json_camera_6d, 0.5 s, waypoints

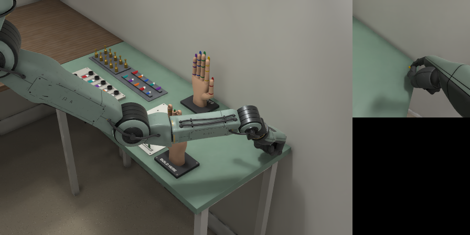R 296 133 1579, 1 80 61, 78 -38 49, 0, tips 41 93 113, 37 132 145, 7 48 77, -13 45 71. Base. Camera 1066, 0 -80 -60
{"arm": {"position": [0.296, 0.133, 1.579], "rotation": [-0.624, -0.470, 0.624, 0.781, -0.384, 0.492], "gripper": 0.000, "thumb": [0.041, 0.093, 0.113], "index": [0.037, 0.132, 0.145], "middle": [0.007, 0.048, 0.077], "ring": [-0.013, 0.045, 0.071]}, "base": [0.000, 0.000, 0.000]}

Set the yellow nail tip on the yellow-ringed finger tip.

{"arm": {"position": [0.277, 0.141, 1.571], "rotation": [-0.698, -0.433, 0.571, 0.716, -0.419, 0.558], "gripper": 0.000, "thumb": [0.042, 0.093, 0.114], "index": [0.037, 0.130, 0.146], "middle": [0.007, 0.048, 0.077], "ring": [-0.013, 0.045, 0.072]}, "base": [0.000, 0.000, 0.000]}
